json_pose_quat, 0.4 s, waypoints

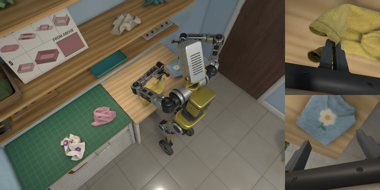R 435 -334 977, 0 0 -100, 65 -76 0, 88. L 381 -33 900, 0 -9 -100, 0 100 -9, 4. Base. Camera -292 702 2303, 40 -31 -86, -64 -77 -3
{"right": {"position": [0.435, -0.334, 0.977], "rotation": [0.000, -0.939, -0.344, -0.003], "gripper": 0.088}, "left": {"position": [0.381, -0.033, 0.900], "rotation": [0.002, -0.001, 0.999, -0.043], "gripper": 0.004}, "base": [0.000, 0.000, 0.000]}

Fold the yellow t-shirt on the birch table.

{"right": {"position": [0.436, -0.333, 0.977]}, "left": {"position": [0.384, 0.017, 0.910], "rotation": [0.000, -0.001, 0.996, -0.090], "gripper": 0.000}}
